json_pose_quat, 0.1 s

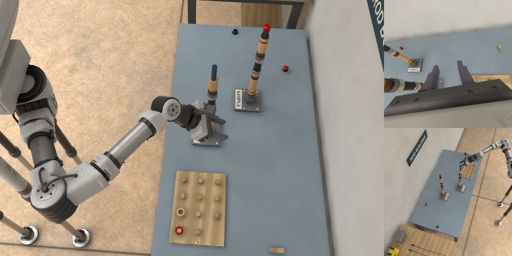R 809 -43 284, 74 10 -67, 13 -99 0, 44. Base. Camera 725 -598 1267, -1 49 -87, 100 2 0
{"arm": {"position": [0.809, -0.043, 0.284], "rotation": [0.028, -0.911, -0.057, -0.407], "gripper": 0.044}, "base": [0.000, 0.000, 0.000]}

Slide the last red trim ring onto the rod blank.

{"arm": {"position": [0.803, -0.066, 0.263], "rotation": [-0.009, -0.914, 0.025, -0.405]}}
